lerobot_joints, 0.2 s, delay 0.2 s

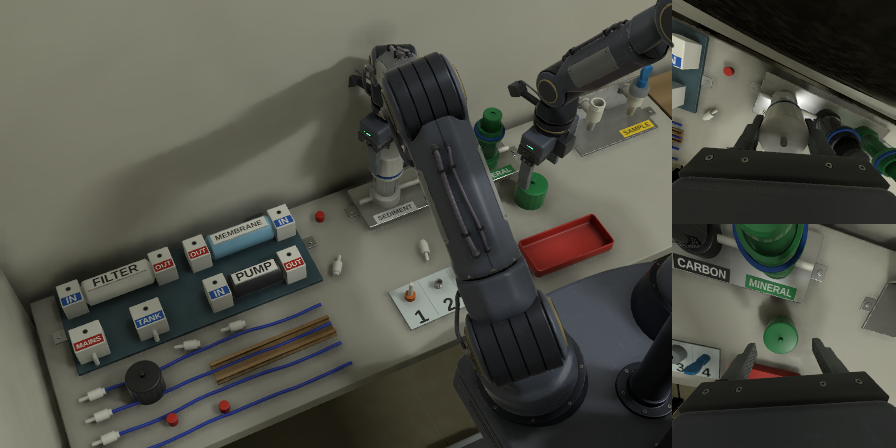R joints -33 46 -28 108 0 34 -8, 438 -122 83, 0 0 -100, 35 -94 0, 80. L joints -12 48 -6 82 -20 55 41, 550 140 125, 0 0 -100, 34 -94 0, 58. Torso joints 570. Base. Camera -338 638 1281, 55 -24 -80, -41 -91 0
{"right_j1.pos": -32.7, "right_j2.pos": 46.1, "right_j3.pos": -27.7, "right_j4.pos": 107.8, "right_j5.pos": -0.3, "right_j6.pos": 33.8, "right_j7.pos": -8.1, "right_grip.pos": 72, "left_j1.pos": -12.4, "left_j2.pos": 48.5, "left_j3.pos": -5.7, "left_j4.pos": 81.5, "left_j5.pos": -19.6, "left_j6.pos": 54.6, "left_j7.pos": 40.5, "left_grip.pos": 52, "t1.pos": 569.7, "forward.pos": 0.0, "left.pos": 0.0, "turn_left.pos": 0.0}

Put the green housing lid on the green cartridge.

{"right_j1.pos": -32.8, "right_j2.pos": 46.1, "right_j3.pos": -27.7, "right_j4.pos": 107.8, "right_j5.pos": -0.3, "right_j6.pos": 33.8, "right_j7.pos": -8.1, "right_grip.pos": 72, "left_j1.pos": -4.6, "left_j2.pos": 48.4, "left_j3.pos": 6.6, "left_j4.pos": 82.0, "left_j5.pos": -30.2, "left_j6.pos": 56.7, "left_j7.pos": -8.5, "left_grip.pos": 46, "t1.pos": 569.7, "forward.pos": 0.0, "left.pos": 0.0, "turn_left.pos": 0.0}
